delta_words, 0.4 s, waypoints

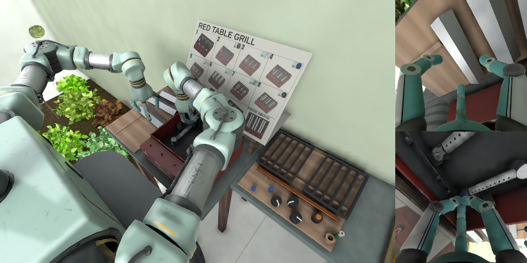R -64 607 578, 10 99 12, -97 8 22, 0, tips 0 -7 148, 7 4 147, -6 4 148. L -268 617 653, 0 100 0, 72 0 70, 80, tips 0 48 147, 42 -24 147, -42 -24 146. Base. Camera 676, -5 77 64, 100 7 0

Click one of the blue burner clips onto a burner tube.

R down 11t500505498i495497497m507496496 L right 0 open 1t500501500i500500500m500500500 B500500500
